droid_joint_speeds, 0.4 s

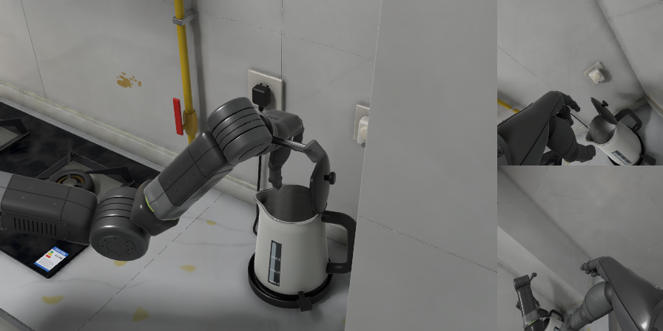R joints 54 24 -35 144 33 -74 121, 361 32 461, 13 98 -12, 99 -13 4, 96, tips 15 -12 123, 21 106 124, 4 106 125, -13 107 122, -28 104 102. L joints 69 31 1 71 -44 -115 42, 467 606 381, -6 25 -97, 15 -96 -25, 47, tips 15 -4 124, 15 -89 125, 7 -44 74, -10 -40 66, -21 -39 59. Torso joints 329. Camera 899 -120 1047, -45 64 -62, 83 56 -2

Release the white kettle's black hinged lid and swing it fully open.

[0.00, 0.00, 0.00, 0.00, 0.00, 0.00, 0.00, 0.00, 0.000, 0.000, 0.000, 0.000, 0.000, 0.000, 0.000, 0.000, 0.000, 0.000, 0.000, 0.000, 0.000, 0.000, 0.000, -0.01, -0.10, 0.11, 0.05, -0.17, 0.01, -0.08, 0.51, 0.000, 0.000, 0.000, 0.000, 0.000, 0.000, 0.000, 0.000, 0.000, 0.000, 0.000, 0.000, 0.000, 0.000, 0.000, 0.000]
